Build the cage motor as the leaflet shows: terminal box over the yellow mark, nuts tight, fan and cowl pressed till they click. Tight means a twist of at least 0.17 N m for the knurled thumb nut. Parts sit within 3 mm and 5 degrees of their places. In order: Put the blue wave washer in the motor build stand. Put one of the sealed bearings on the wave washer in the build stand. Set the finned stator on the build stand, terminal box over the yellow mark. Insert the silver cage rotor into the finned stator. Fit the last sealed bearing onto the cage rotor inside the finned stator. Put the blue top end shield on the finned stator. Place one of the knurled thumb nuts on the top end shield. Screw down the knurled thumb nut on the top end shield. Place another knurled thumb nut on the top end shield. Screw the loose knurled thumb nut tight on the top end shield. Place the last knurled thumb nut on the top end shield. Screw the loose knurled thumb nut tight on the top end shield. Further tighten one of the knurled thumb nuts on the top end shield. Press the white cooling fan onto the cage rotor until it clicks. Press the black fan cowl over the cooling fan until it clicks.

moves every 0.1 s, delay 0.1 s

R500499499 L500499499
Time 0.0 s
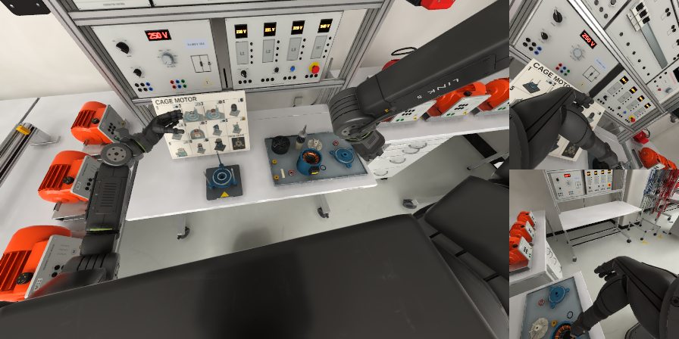C559 R568595331518576563581524447081t513490603i518589604m503590605r489590602l476588586e582501296 L432604357595507531531493405081t513510603i518411604m503411605r489410602l476412586e402615248

R500502499 L500502499
R500509499e499510501 L500509499e501509501
R500519499e499519502 L500518499e501518501
R500526499e499527501 L500526499e501526501
R500528499e500529500 L500527499e500528501
R500524499e500526498 L500524499e499526501
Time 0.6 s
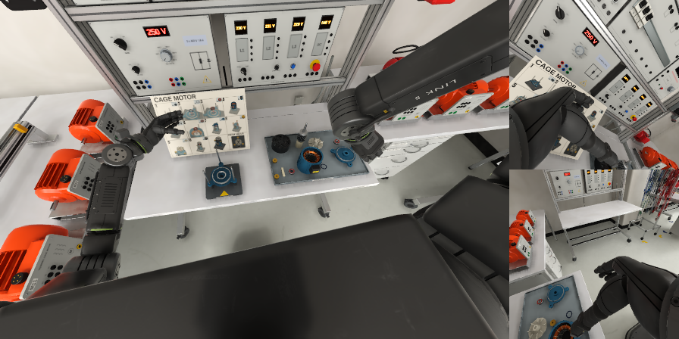C560 R573594328519576563581524447081t513490603i518589604m503590605r489590602l476588586e587501294 L438603355595507531531493405081t513510603i518411604m503411605r489410602l476412586e408615246

R500515498e500518498 Le499518501
hold
L500501498
hold
hold
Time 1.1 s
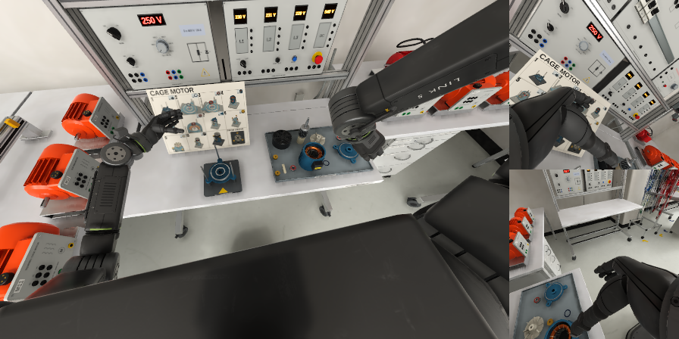C559 R573592330518576563581524447081t513490603i518589604m503590605r489590602l476588586e588498295 L438600356595507531532493405081t513510603i518411604m503411605r489410602l476412586e408612247

hold
hold
R500501499
R498505496499502504500
R494514490497507512500e510507499
R486525483494513523500e519513497
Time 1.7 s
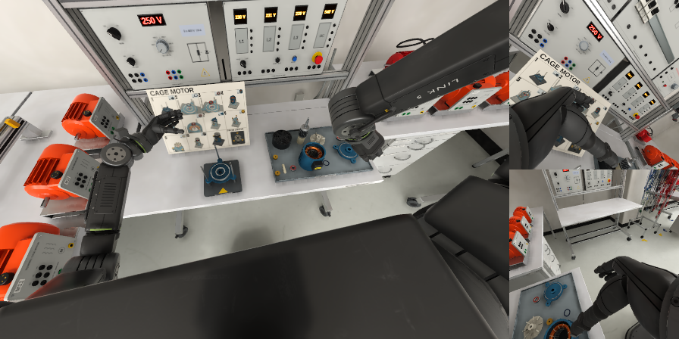C559 R573593330517577562579527445081t513490603i518589604m503590605r489590602l476588586e589499295 L438601356595507531532493405081t513510603i518411604m503411605r489410602l476412586e408612247

R474534476492521535500e529520495
R458539471490529547500e538529491
R441537471489538559500e546539487
R425526479489546569500e551549481
R415508494489556576500e553559476
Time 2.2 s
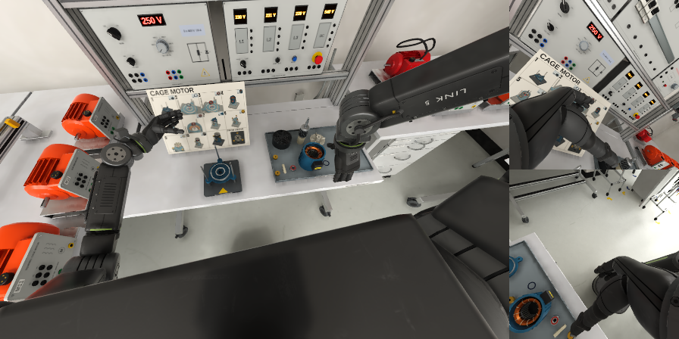C559 R554608319486585551523553418081t513490603i518589604m503590605r490590602l476588586e603510292 L438601356595507531532493405081t513510603i518411604m503411605r489410602l476412586e408612247

R416487516489565580500e553569470
R431469540489574582500e550578464
R460458563488582580500e544586458
R497460578485588576500
R535474581481591570500 L500500499
